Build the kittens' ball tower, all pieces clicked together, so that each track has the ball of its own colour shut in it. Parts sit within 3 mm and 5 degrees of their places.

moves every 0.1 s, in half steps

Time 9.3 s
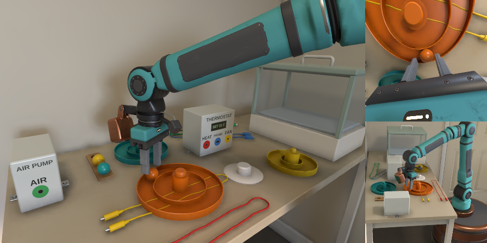C518 R483580386500600500456500410044

R470446566500486500524
R466446587500482500500
R464450600500478500500
R467456609501476502500
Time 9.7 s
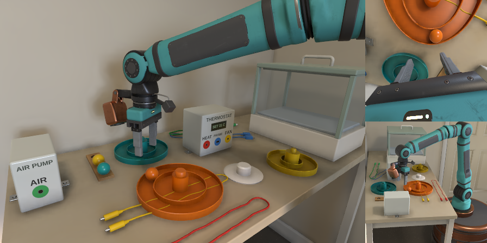C518 R477572399500600500465500406068

R469462610501476502500
R471474609500480500500
R473484602500486500500
R477496587502492499500
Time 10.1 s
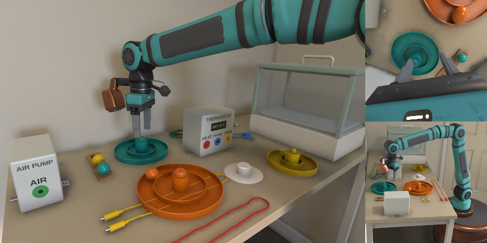C518 R472567418500600499477499403068

R482502570
R488502548502496500500
R492500530
R499500515
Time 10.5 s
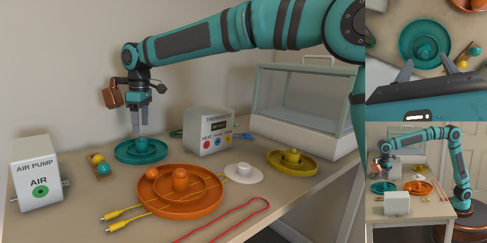C518 R469567428500600500479500402068

hold
hold
hold
R502516500
R504538499
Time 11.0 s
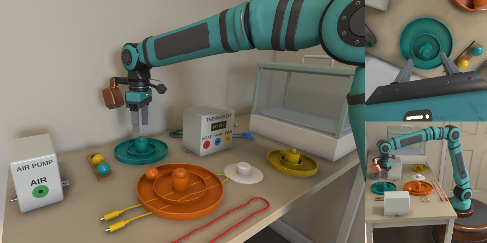C518 R469568429500600500480500402068

R504564499
R504576499
R502568500
R502554500
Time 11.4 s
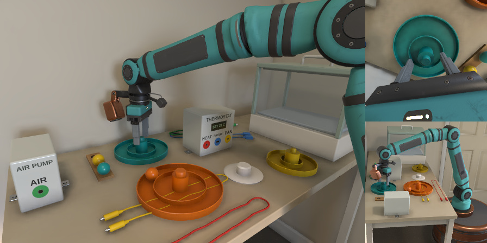C518 R469580429500600500480500402068

R502532500
R504518499500500502460
R502508500500500502460
R502502500500500500460
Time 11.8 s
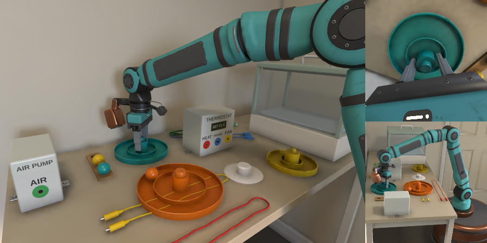C518 R469585429500600500480500402041

R502500500500500500460
hold
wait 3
R502486500
R504470497500502500500
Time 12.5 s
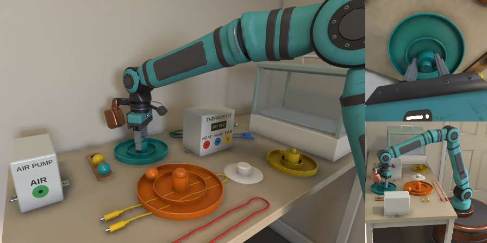C518 R469585429500600500480500402041

R508450488500506500500
R517436476500510500500
R526422461500516500500
R537414448500520500500
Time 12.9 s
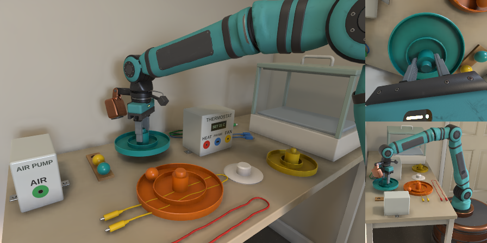C518 R472574425500600500473500404041

R546418432500526500500
R550430424500530500500
R547448429498530501500
R540462439498526501500
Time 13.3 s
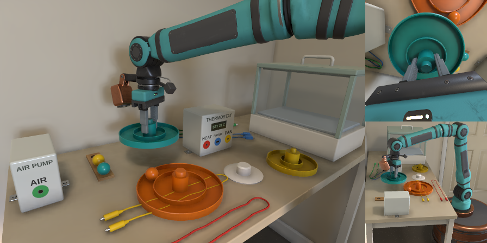C518 R479563413500600500457500410041

R533472452498520501500
R528474461500516500500
R526470463500514500500
R526468465500514500500
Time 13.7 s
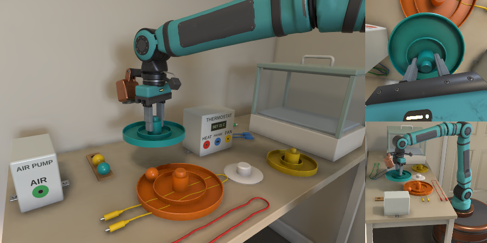C518 R484558406500600500448500415041

R521474469500512500500
R515480479500508500500
R508490490
R505494497
